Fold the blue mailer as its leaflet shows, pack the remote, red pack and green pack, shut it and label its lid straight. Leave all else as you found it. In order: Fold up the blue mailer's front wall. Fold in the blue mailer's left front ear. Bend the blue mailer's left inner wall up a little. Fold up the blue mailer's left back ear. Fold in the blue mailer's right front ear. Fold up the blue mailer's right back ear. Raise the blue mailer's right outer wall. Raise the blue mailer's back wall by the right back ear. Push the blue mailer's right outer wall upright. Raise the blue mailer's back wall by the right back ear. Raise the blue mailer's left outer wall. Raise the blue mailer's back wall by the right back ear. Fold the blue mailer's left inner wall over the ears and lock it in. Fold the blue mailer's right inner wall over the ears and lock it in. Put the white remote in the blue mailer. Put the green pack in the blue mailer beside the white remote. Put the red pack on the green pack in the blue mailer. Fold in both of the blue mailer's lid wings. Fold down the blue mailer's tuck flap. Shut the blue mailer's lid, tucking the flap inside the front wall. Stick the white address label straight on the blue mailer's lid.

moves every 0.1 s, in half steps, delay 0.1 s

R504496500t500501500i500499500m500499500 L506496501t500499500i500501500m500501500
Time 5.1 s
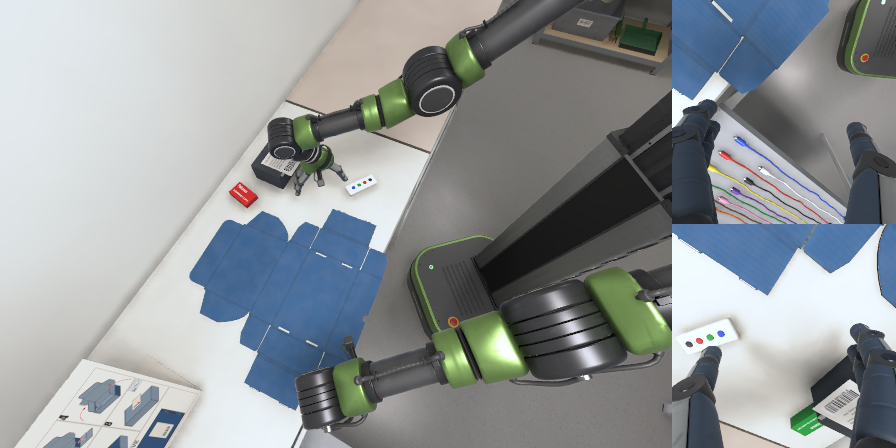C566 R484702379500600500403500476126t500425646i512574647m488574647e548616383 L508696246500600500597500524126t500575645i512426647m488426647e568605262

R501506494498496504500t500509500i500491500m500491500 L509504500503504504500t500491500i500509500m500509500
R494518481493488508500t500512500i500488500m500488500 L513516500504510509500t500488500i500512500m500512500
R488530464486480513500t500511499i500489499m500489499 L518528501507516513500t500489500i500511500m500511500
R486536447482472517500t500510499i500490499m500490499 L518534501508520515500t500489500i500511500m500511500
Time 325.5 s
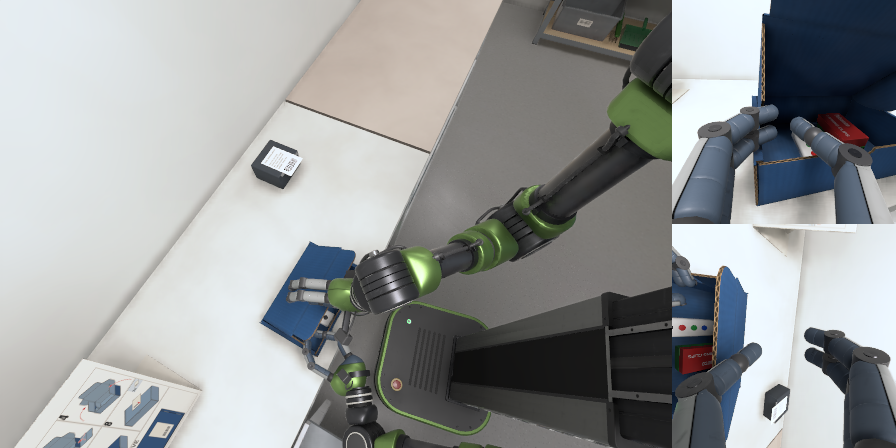C566 R480659284418556511444417507044t500468645i512529647m488529647e588646313 L481702268427507568568500573012t500515645i512486647m488486646e578645209

R490496456500494500500 L498514504
R491496459500494500500 L502514501
R494496469t500500501 L502512501m500499501
Rt500502501
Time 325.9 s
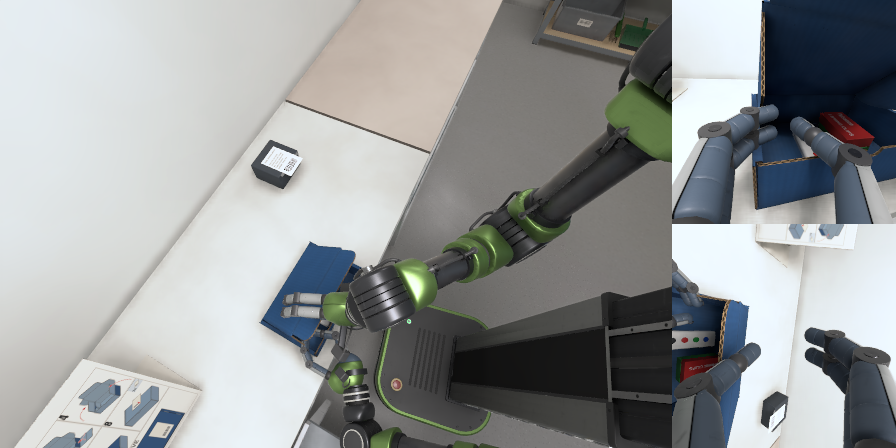C566 R478658276418556508444417505045t500467645i512529647m488529647e584646310 L480704268427507568568501573012t500515645i512486647m488486646e575646209

L502508501501500498500
Rt500502500
hold
hold
Lm500499500
hold
R499500502 Lm500498500
Lm500498501
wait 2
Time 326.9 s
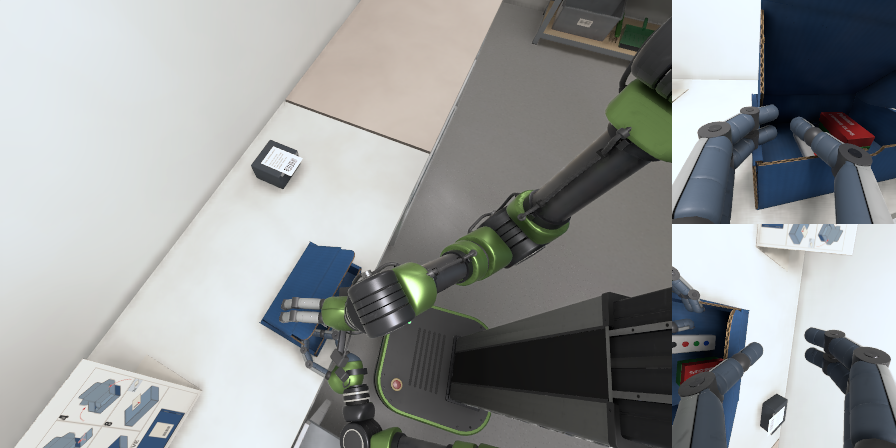C566 R478658276418556508444417505042t500470646i512529647m488529647e583646310 L480704268427506568568501573012t500515645i512486647m488486646e575646209

R506508497 L503512499
R513514493 L502516501
R519522490
R520524488 L502516501m500498501
R520526488
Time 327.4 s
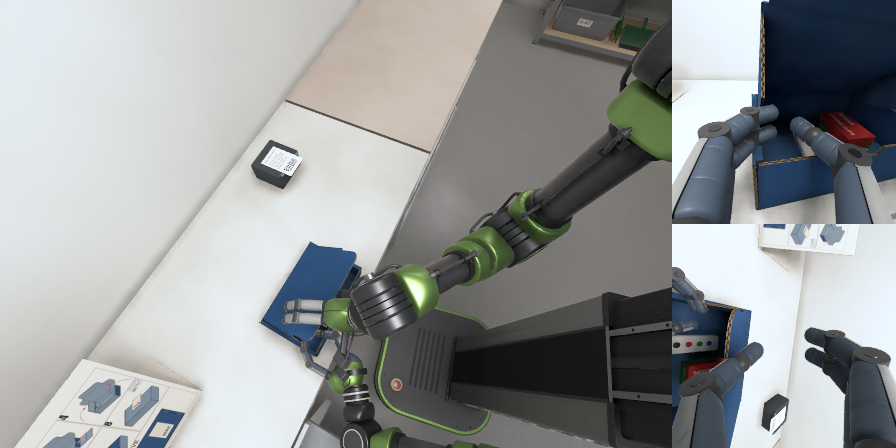C566 R479660275418556508444417505042t500470646i512529647m488529647e585646311 L480704268427506568568502573012t500515645i512486647m488486647e574646209

R520526488
R519530490t500498500
R517534489
R514538492499500497500t500496500 Li500498500
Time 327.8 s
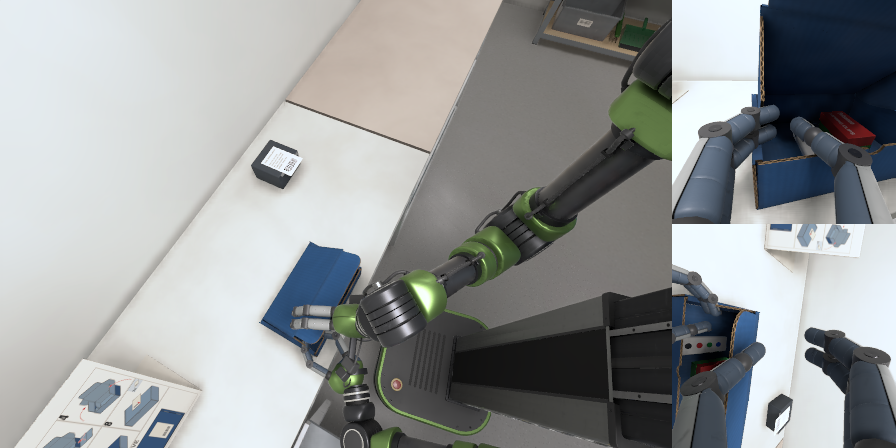C566 R483664273418556508444417505040t500472645i512529647m488529647e588646312 L480704268427506568568502573012t500515645i512487646m488485647e574646209

R510538494t500495500
R506528497 Li500497501m500498500
Rt500494501 Li500496502
Rt500494501 Li500495502
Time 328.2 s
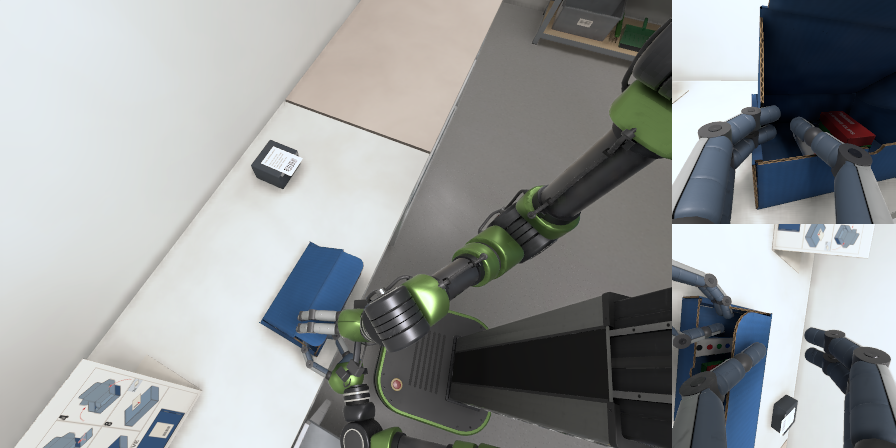C566 R485669272418557508444418505040t500473645i512529647m488529647e589647313 L480704268427506568568502573012t500515645i512488645m488485647e574646209

R500506500t500493501
Li500495502
Rt500493501 Li500494502
hold
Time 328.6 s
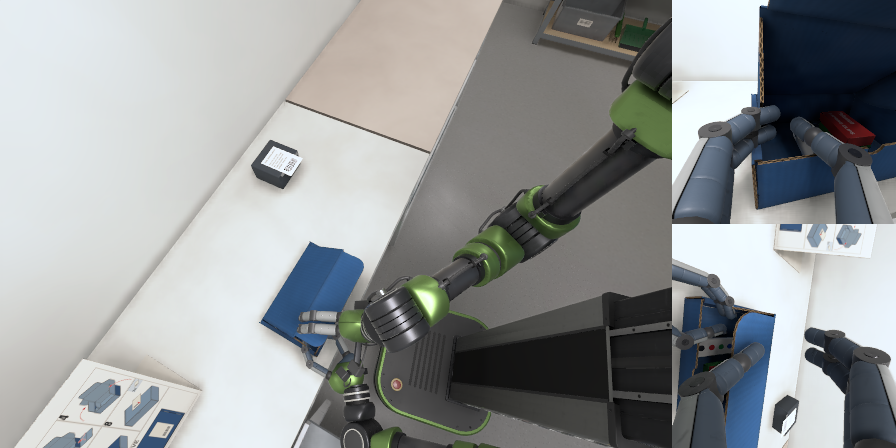C566 R485669271418557508443418505041t500471645i512529647m488529647e590647313 L480704268427506568568502573012t500515645i512487646m488485646e574646209

Li500494502
Li500493502m500499501
R500506500
R501522498 Li500493503
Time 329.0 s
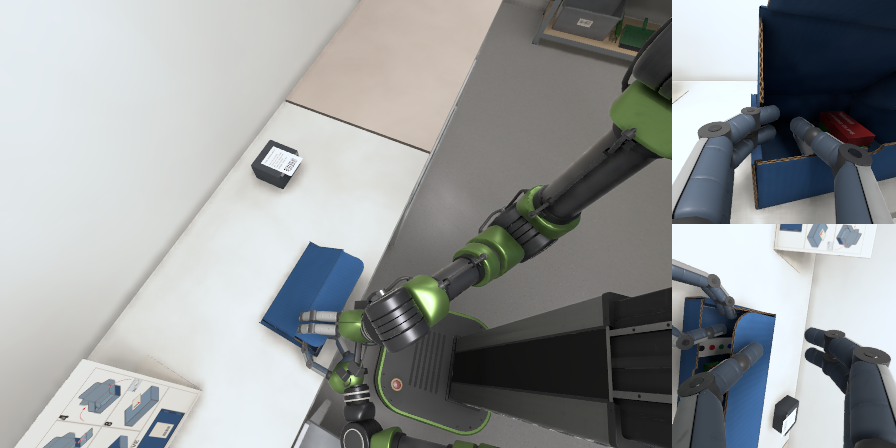C566 R485669271418557508443418505043t500470645i512529647m488529647e590647313 L480704269427506568568502573012t500515645i512487646m488485647e574646209

R501540498 Li500492503
R496552503
R488554505
R481550510500500500500 Lm500501500
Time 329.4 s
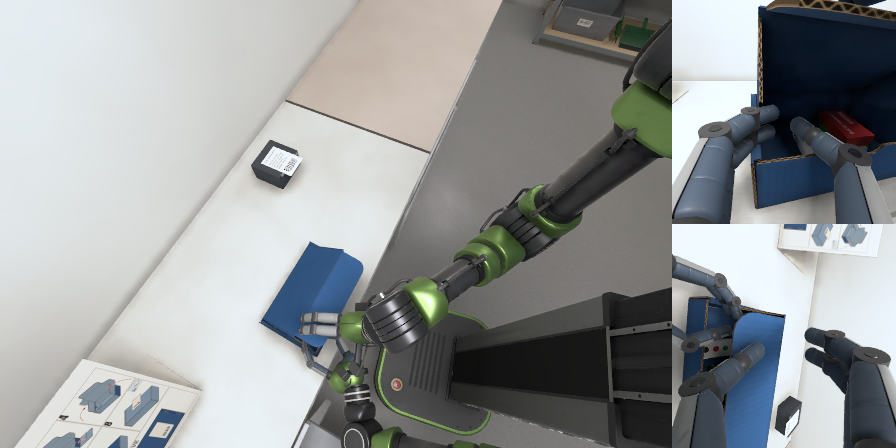C566 R485675272418557508444418505040t500472645i512529647m488529647e591647314 L480704269427506568568502573013t500515645i512486647m488484647e574646209

R475544512t500492502 Li500492502
R472538514499500502500t500491502
R469532515 Lm500501499
R474524513
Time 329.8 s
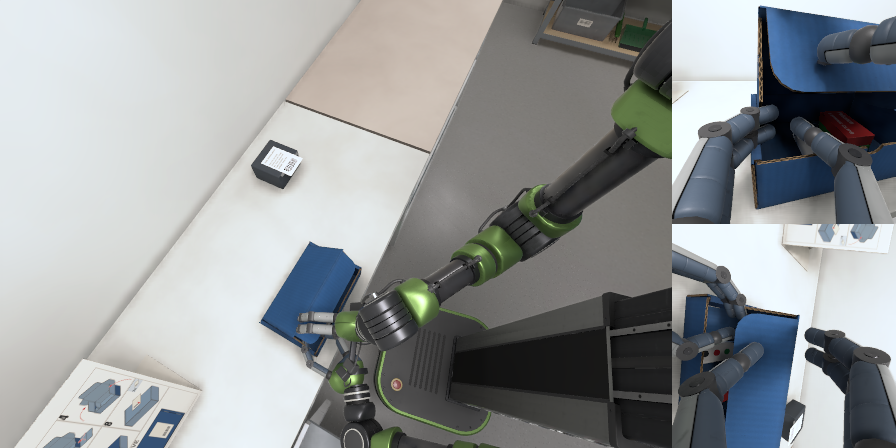C566 R482680273418556508444417505043t500469646i512529647m488529647e591647314 L480704269427506568568502573014t500515645i512485647m488484647e574646209

L503516499m500502499
Lm500503499
Rt500498500 Li500496501
Rt500499500 Lm500503499
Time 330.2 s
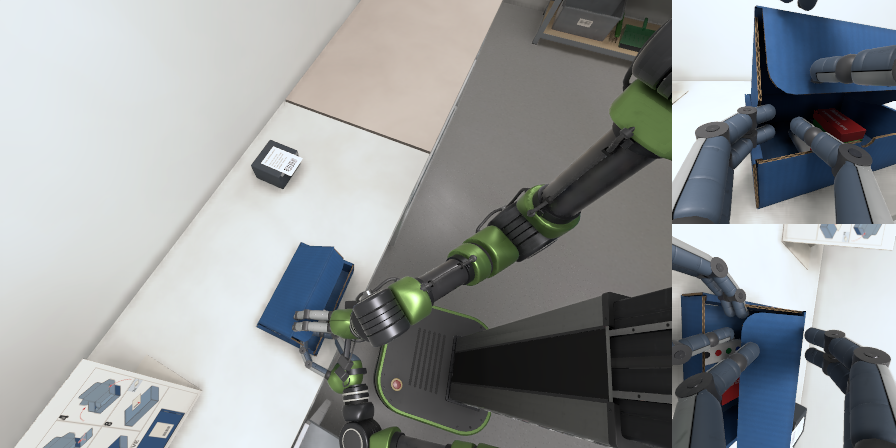C566 R480682274418556507444417506047t500465646i512529647m488529647e590647314 L479704269427506568568502573015t500515645i512483648m488484647e574646209

Rt500501500 Li500497500
R496500503502498501500t500503500i500495500m500495500 Li500498500m500504499
R505496503501492498500t500505500 Li500499500
R513490505502484496500t500506500 Li500501500
R519482508499486493500t500506500m500499500 Li500503499
R518474512500490491500t500504499i500497499m500496499 Li500504499
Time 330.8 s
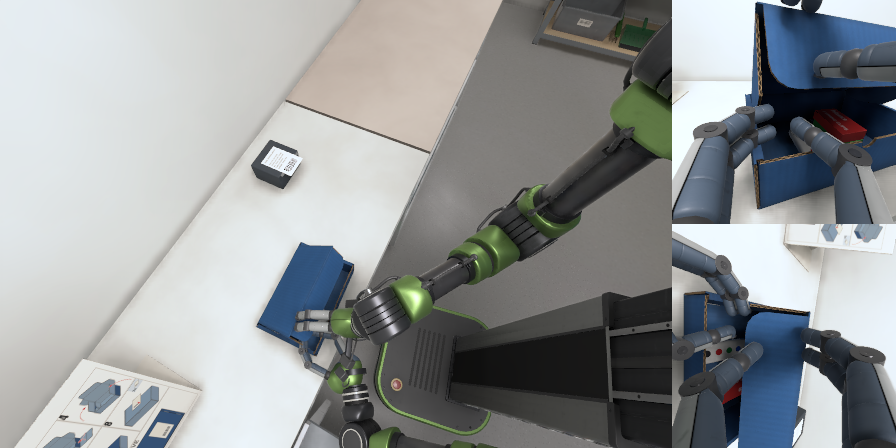C566 R481682274418557505443418503037t500471646i512525647m488525647e591647314 L479704268427506568568502573015t500515645i512482647m488485646e574646209

R513470514499496488500t500503500i500499500m500499500
R508470515499498488500 L507514499m500503500
R502476513m500501500 L508502498
L512490495
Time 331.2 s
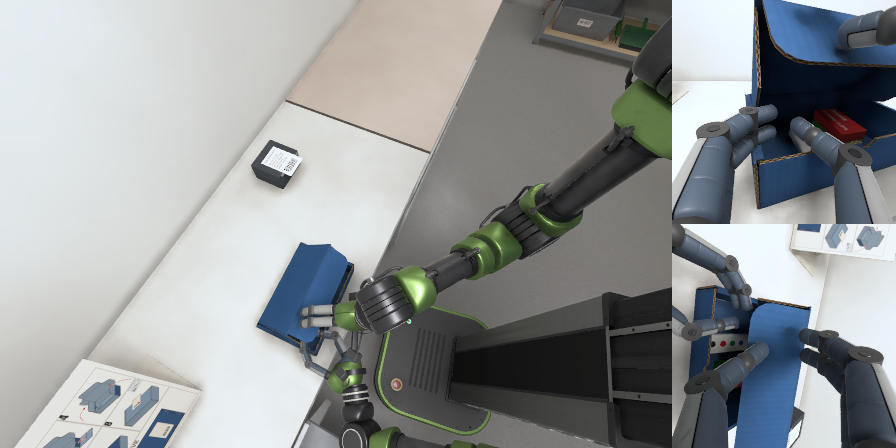C566 R484678276421561501439421501031t500476645i512523647m488523647e591647315 L479704268427506568568502573013t500515645i512485647m488485647e574646209

L517484489m500504499
Rt500499500 L521480477
L512478457m500502499
Rt500498500 L497482439500500500500m500499500
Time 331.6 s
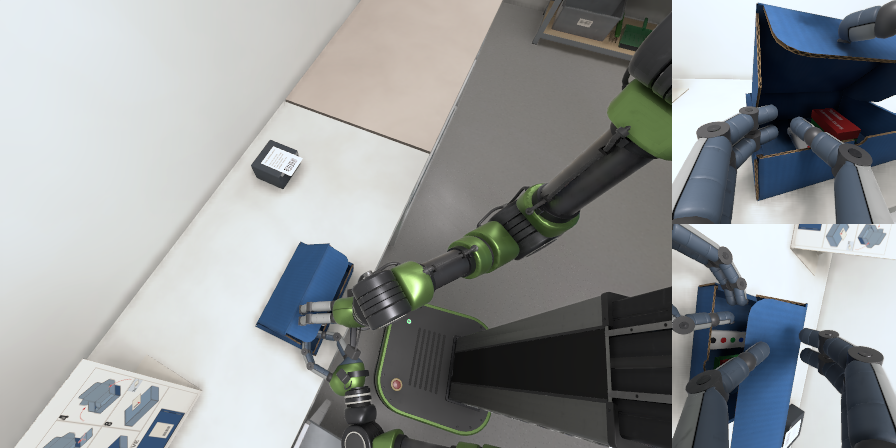C566 R483676277422563501437422501030t500476646i512524647m488524647e591647314 L481702267427507568568501573012t500515645i512485647m488488647e578646209

L488486443494504506500m500498500
L484492457486508513500m500497500
Rt500498500 L484494471480514521500
L483494477473516524500
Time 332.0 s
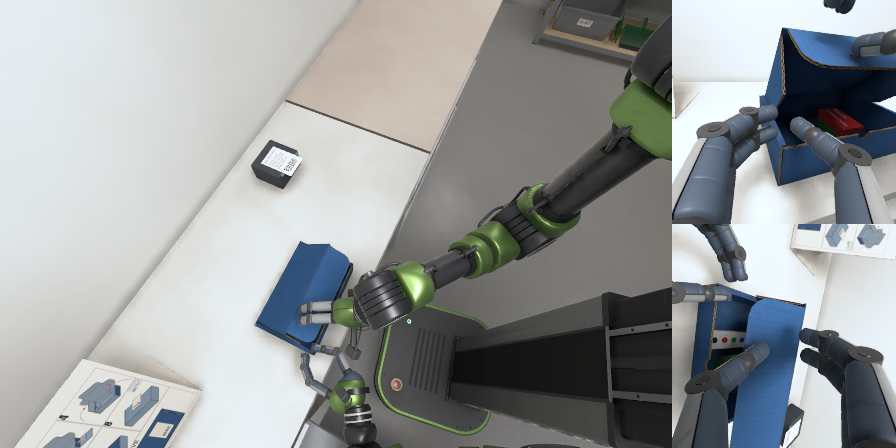C566 R484676277422563501437422501031t500476645i512524647m488524647e591647314 L480700258429507570570506571012t500515645i512485647m488486646e577646212

Rt500498500 L483492477471520528500
L482492479470520527500
Rt500498501 L481492481470522527500
L480494482470522527500
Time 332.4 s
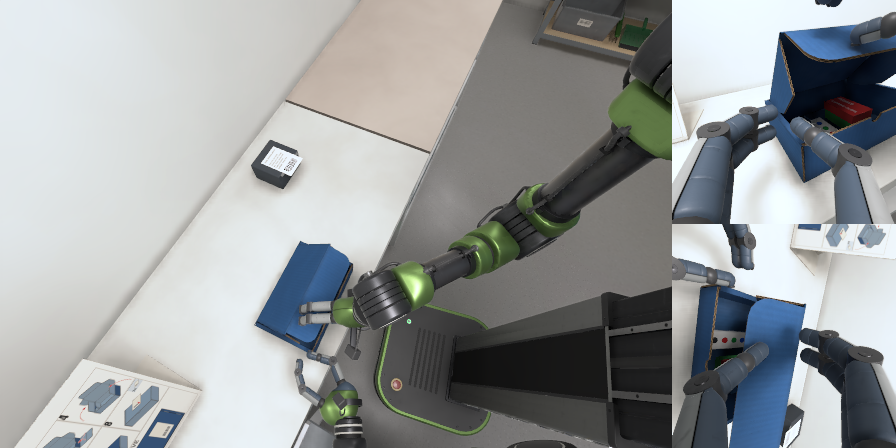C566 R483676277422563501437422501031t500475645i512524647m488524647e591647314 L477699255434508575574524563013t500515645i512485647m488485646e574646213

Rt500498501 L478494486470524527500
L477494488470524527500
L474492493470526527500
L475492496470528527500
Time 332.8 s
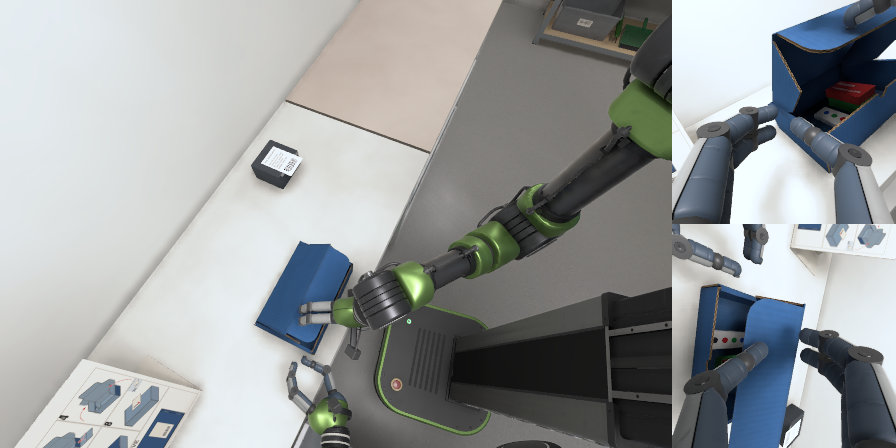C566 R483676277422563501437422501032t500475646i512524647m488524647e591647314 L474698253443512581576544548013t500515645i512485647m488485646e569646212

L473492499470528527500
L470492500470530527500
L469492503471530528500
L469492506472532526500
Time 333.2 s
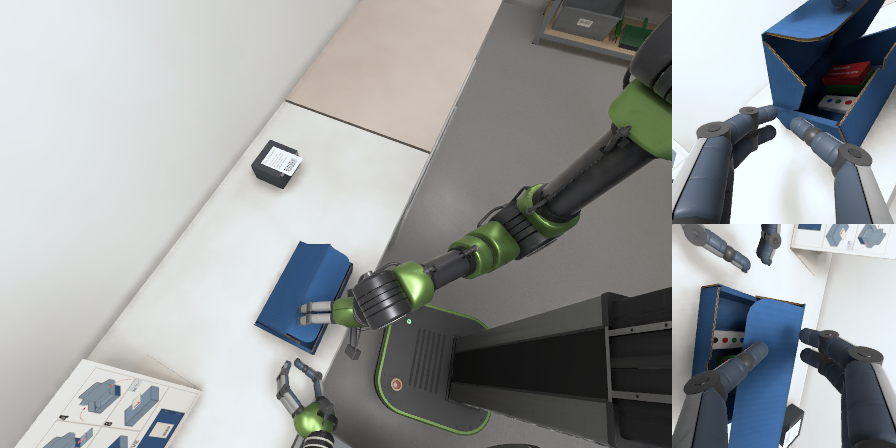C566 R483676277422563501437422501032t500475646i512524647m488524647e591647314 L470697252453518587574561528013t500515645i512485647m488485646e563647211

L468492508472532526500
L467490510472532526500
L467490511472532526500
L466490513472532526500
